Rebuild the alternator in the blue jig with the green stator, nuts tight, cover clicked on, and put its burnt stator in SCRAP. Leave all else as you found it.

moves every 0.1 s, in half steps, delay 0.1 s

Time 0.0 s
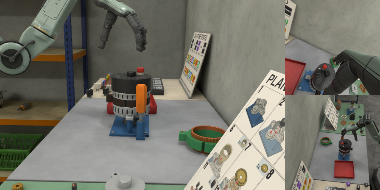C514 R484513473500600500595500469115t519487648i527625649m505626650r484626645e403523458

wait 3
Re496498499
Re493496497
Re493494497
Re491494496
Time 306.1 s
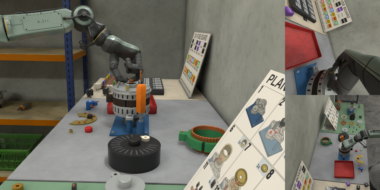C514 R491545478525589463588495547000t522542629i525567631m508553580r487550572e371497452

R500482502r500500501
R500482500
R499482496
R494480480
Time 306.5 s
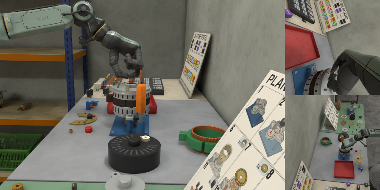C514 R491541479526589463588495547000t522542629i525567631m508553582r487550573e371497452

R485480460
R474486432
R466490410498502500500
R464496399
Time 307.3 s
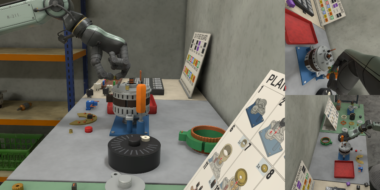C514 R480539448526589463588494547000t522542629i525567631m508553582r487550573e356498447

R480588447498502500500t501504498m500500498r500500498
R484598456i501496499
R487600463498502500500m500500498
R488590467r500501499
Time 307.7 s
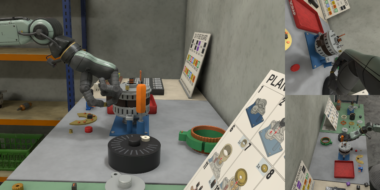C514 R475557435525589462589494546000t522542628i525567631m508553580r487550571e351498447

R489576471
R492558478
R494538487
R497524493
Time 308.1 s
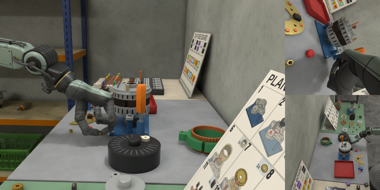C514 R473574429525589462589494545000t522542628i525566631m508553579r487551570e352498447

R498516500
R500512502
R500510500
R500506500
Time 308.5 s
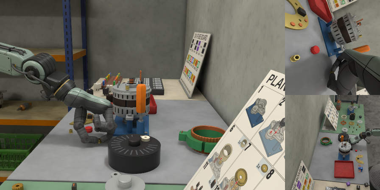C514 R472578428525589461589495545000t522542628i525566631m508553579r487551570e353498447

Rt500503499i500498499
Rt500504499i500497499
hold
Rt500503499i500498499
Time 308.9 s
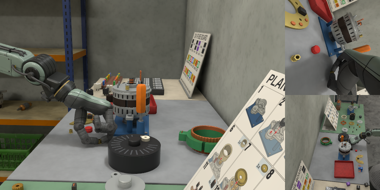C514 R473579428525589462589494545000t522542629i525566630m508553579r487551570e354498447

Rt500501500i500499500
Rt500499500i500501500
hold
Rt500499499i500501500
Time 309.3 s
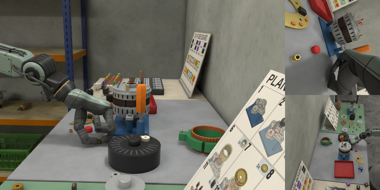C514 R472579428525589462589494545000t522541629i525566630m508553579r487551570e354498447

Rt501499500i500502501
Rt501497500i500504501
Rt501494501i499510501m500500503r500499503
Rt500494501i498510501m500499506r500498506
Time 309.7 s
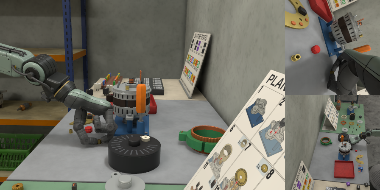C514 R472579428525589462589494545002t522539628i525568630m508553579r487551570e354498447

Rt500495500i498509500m500500507r500499506
R500502500m500500506r500499505
Rt500502501i500499500m500500505r500499504
Rt501501500i501497499m500500502r500499501
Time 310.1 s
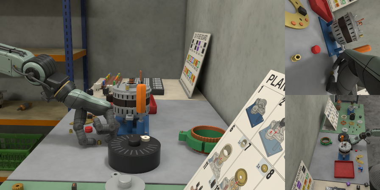C514 R472579428525589461589495545012t522534628i523579630m508552587r487549577e354498447

Rt501501500m500500498r500500498
Rt501501500i500498500m500500496r500500497
Ri500498500m500500496r500500497
Rt500501500i500498500m500500496r500500497
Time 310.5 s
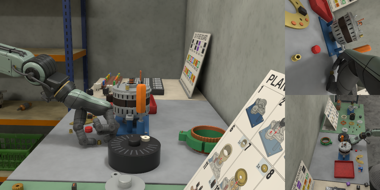C514 R472579428525589461589495545009t522536628i524576630m508552586r487548577e354498447

R500496500t500502500i500498500m500500496r500500497
R500488500i500498500m500500497r500501497
R502478500502502500500t500502500i500498500m500501497r500501497
R504474503502506500500t500500501i500502501m500501508r500500507
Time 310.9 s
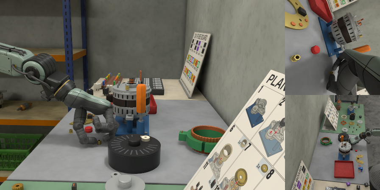C514 R472578428525589461589495545006t522538628i524573630m508552582r487549573e353498447

R507464507506512501500m500500508r500499507
R510452512512522500500m500500507r500500506
R513444515516530499500r500500502
R515440515516532499500
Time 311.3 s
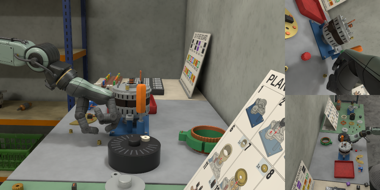C514 R474570429521591464593493536007t522538629i524575631m508553589r487548579e352498447

R515438515516532499500
R515440515516532501500
R515442515518532501500
R517440516518532499500
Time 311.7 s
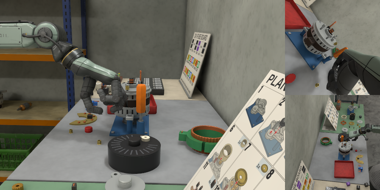C514 R476557433513595472599489511007t522538629i524575631m508553589r487548580e354498447

R517444519516532499500
R518450522516532501500
R524458525516532501500
R527468532518532501500
